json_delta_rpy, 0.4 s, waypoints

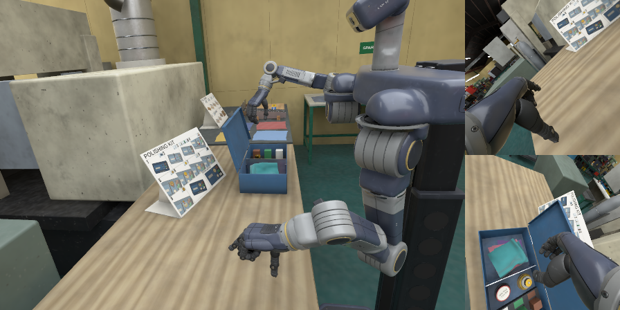R 391 -478 304, -10 -8 -99, 73 67 -13, 39, tips 15 20 124, 21 74 125, 4 74 125, -12 75 122, -28 77 109. L 370 269 141, 33 -9 -94, -89 29 -34, 71, tips 15 12 123, 15 -104 124, 6 -43 74, -10 -40 66, -22 -39 59. Base. Camera 299 776 603, 18 -92 -35, -98 -16 -8

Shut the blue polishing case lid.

{"right": {"position": {"x": 30.8, "y": -8.5, "z": 38.5}, "rotation": {"roll": -1.0, "pitch": 1.4, "yaw": -15.6}, "grip": 0.41, "thumb": {"thumb_x": 0.1, "thumb_y": -0.3, "thumb_z": 0.0}, "index": {"index_x": 0.0, "index_y": 0.1, "index_z": 0.0}, "middle": {"middle_x": 0.0, "middle_y": 0.3, "middle_z": 0.0}, "ring": {"ring_x": 0.0, "ring_y": 0.1, "ring_z": 0.0}, "little": {"little_x": 0.1, "little_y": 0.2, "little_z": 0.0}}, "left": {"position": {"x": -21.8, "y": 9.4, "z": -10.3}, "rotation": {"roll": -2.3, "pitch": -5.4, "yaw": 1.0}, "thumb": {"thumb_x": 0.1, "thumb_y": 0.3, "thumb_z": 0.0}, "index": {"index_x": 0.0, "index_y": -1.1, "index_z": 0.1}, "middle": {"middle_x": -0.1, "middle_y": -0.2, "middle_z": -0.5}, "ring": {"ring_x": 0.0, "ring_y": -0.1, "ring_z": 0.2}, "little": {"little_x": 0.2, "little_y": 0.1, "little_z": -0.1}}, "base": {"forward": 0.0, "left": -0.1, "turn_left": 0.0}}
